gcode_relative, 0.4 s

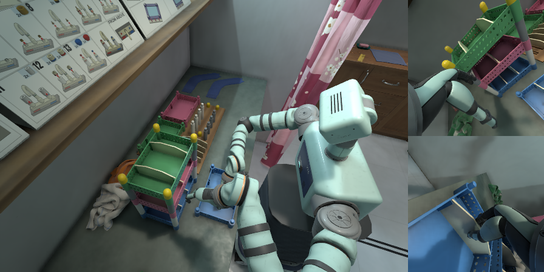R 413 83 47, 25 3 -97, 13 99 6, 0, tips 12 33 105, 20 45 106, 5 46 105. L 469 212 303, 0 -1 -100, -100 8 0, 81, tips 13 10 103, 20 -89 104, 6 -90 105. Base. Camera 444 461 935, 9 -64 -76, -98 -18 3

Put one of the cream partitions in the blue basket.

T1 G91 G1 X0.0 Y0.2 Z0.5 A0.0 B0.0 C0.0 S11.7
T1 M100 (thumb) -0.7 -13.6 2.1
T1 M100 (index) -0.4 11.2 1.4
T1 M100 (middle) 0.1 9.5 1.3
